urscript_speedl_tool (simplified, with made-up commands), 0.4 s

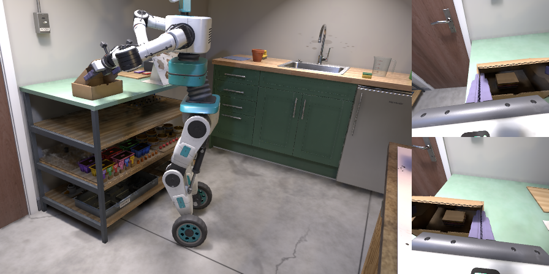R -496 340 1795, -74 54 41, 50 3 86, 2. L -592 343 1618, -74 54 40, 46 -3 89, 2. Base. Camera 1307, 2 37 93, 100 -5 0

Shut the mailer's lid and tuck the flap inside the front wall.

right: speedl(in_tool([0.000, 0.000, 0.000, 0.00, 0.00, 0.00]), a=5)
right: rq_move(255)
left: speedl(in_tool([0.000, 0.000, -0.004, 0.00, -0.02, 0.00]), a=5)
left: rq_move(215)
set_base([0.000, 0.000, 0.000])
